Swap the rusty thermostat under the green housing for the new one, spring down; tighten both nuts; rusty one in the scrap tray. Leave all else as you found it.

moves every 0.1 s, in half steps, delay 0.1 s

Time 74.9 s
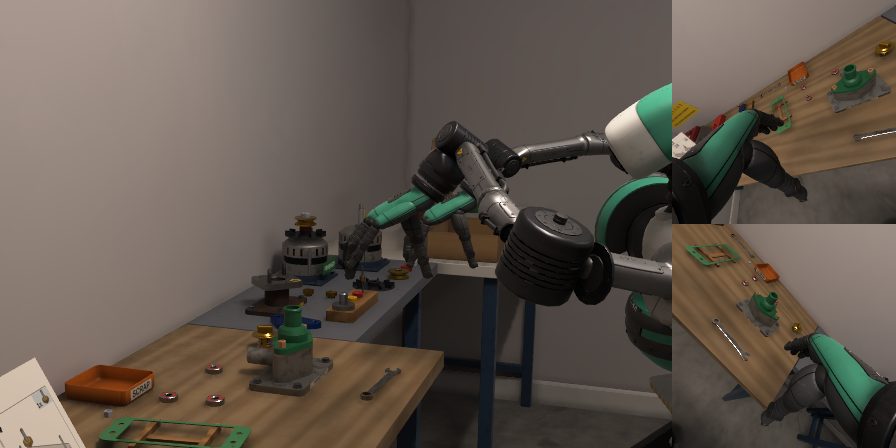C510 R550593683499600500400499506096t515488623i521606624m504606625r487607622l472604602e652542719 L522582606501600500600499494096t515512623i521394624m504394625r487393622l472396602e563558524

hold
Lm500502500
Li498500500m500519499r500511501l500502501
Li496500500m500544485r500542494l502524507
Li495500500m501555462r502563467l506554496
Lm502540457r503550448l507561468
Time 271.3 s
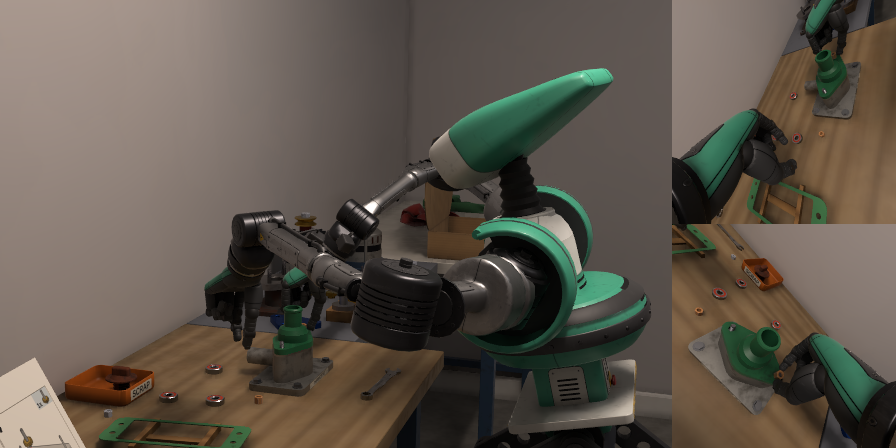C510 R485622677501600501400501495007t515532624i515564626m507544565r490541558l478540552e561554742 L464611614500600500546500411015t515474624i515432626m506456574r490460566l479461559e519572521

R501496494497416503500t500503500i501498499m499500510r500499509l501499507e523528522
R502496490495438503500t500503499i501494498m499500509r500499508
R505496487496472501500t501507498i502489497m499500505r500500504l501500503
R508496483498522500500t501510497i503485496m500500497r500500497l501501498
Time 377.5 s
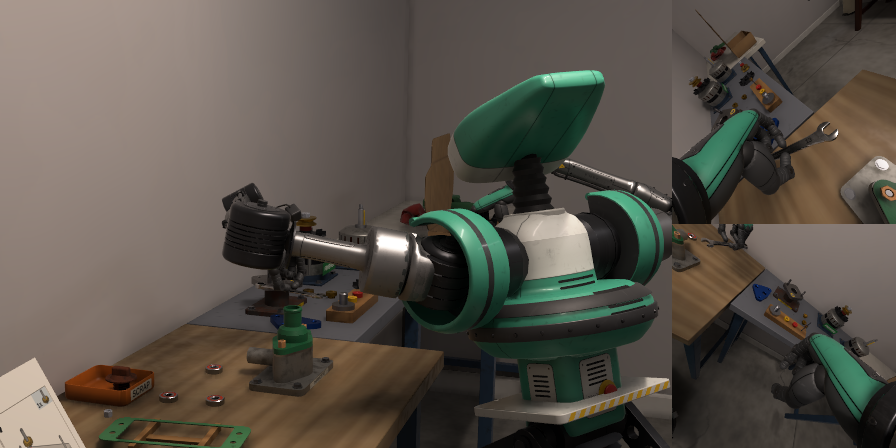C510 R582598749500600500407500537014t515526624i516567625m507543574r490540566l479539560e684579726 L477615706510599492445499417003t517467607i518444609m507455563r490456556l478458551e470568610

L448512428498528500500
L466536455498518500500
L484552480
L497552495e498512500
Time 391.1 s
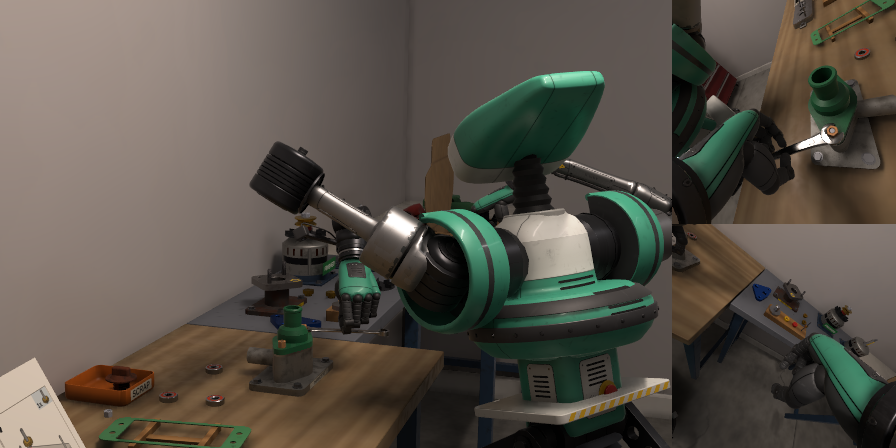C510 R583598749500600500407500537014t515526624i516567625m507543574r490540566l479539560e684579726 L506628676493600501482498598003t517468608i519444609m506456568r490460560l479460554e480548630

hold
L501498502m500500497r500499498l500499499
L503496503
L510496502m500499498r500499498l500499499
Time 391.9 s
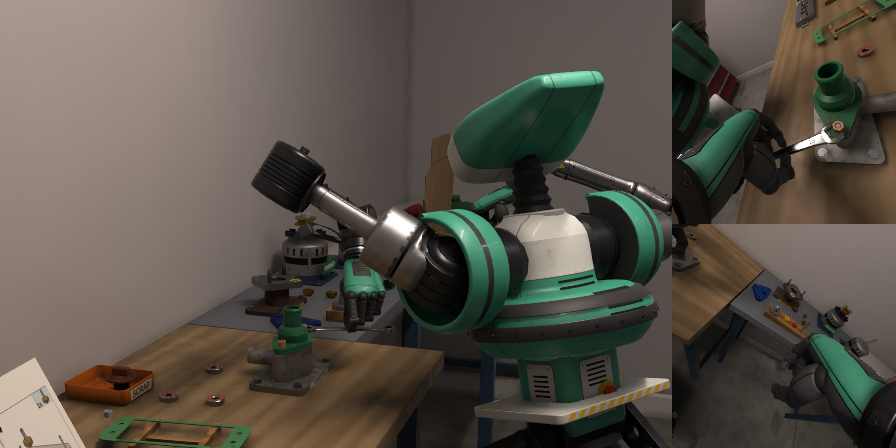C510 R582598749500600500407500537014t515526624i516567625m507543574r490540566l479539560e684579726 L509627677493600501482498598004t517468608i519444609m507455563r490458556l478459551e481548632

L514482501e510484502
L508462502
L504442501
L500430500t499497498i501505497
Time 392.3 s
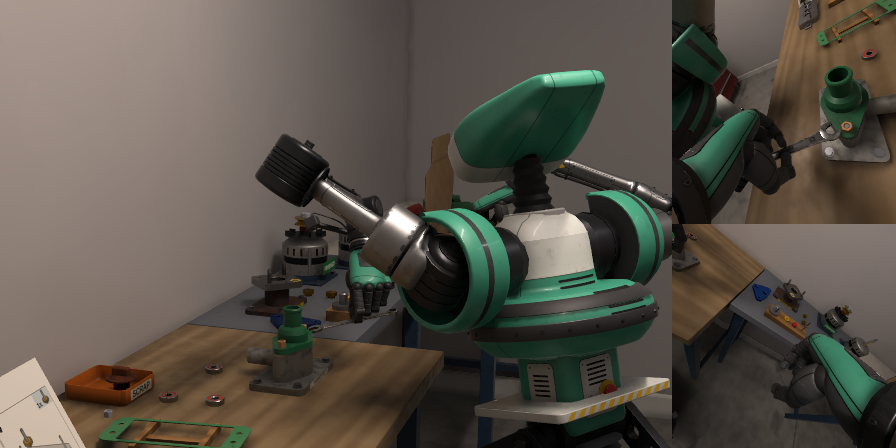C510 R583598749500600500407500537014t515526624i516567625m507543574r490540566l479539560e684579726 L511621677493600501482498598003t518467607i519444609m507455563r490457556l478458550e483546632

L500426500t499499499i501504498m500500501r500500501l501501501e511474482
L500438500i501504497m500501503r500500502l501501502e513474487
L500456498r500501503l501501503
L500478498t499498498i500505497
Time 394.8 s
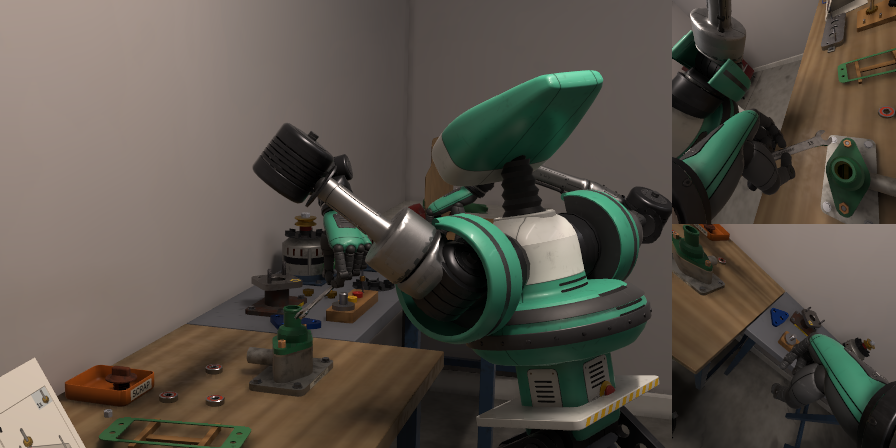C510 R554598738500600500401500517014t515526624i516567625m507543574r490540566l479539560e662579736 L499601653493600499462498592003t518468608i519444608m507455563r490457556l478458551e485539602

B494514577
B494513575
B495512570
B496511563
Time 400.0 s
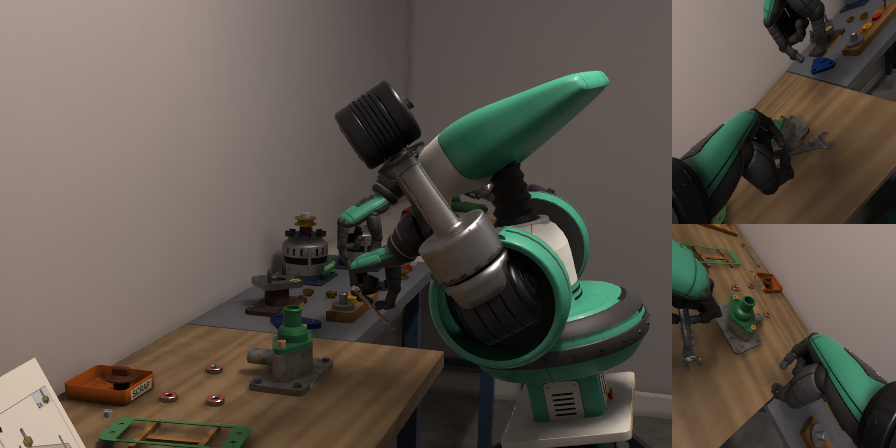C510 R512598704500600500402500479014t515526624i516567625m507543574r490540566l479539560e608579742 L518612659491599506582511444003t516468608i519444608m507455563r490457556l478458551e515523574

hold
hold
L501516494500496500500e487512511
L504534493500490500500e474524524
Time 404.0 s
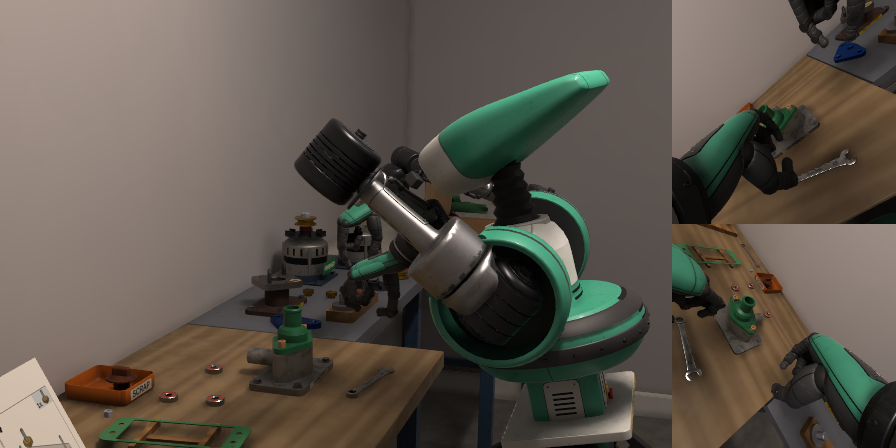C510 R511598704500600500402500479014t515526624i516567625m507543574r490540566l479539560e608579742 L515614657491599504592510462017t517475606i517431608m507456574r490460566l479461559e501536578

done
